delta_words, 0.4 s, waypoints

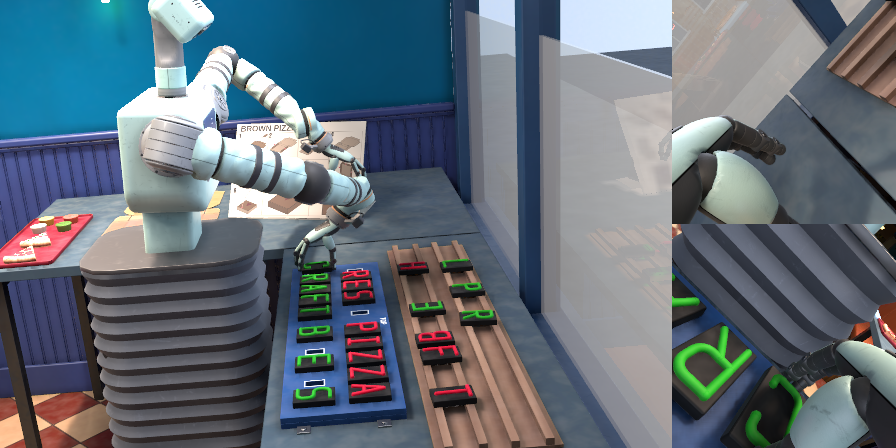R -103 706 1908, -7 100 -7, -100 -8 -5, 68, tips 14 1 105, 17 81 106, 3 82 105. L -22 586 2220, 1 100 0, -100 1 -2, 81, tips 13 9 104, 18 -87 105, 3 -89 105. Base. Camera 743, -2 30 95, 100 8 0

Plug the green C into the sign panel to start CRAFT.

R left 2 down 2 away 1 tipaway 0 close 15t501543492i499472500m500485499 L right 0 tipaway 0t500500500i500499500m500499500 B500500500
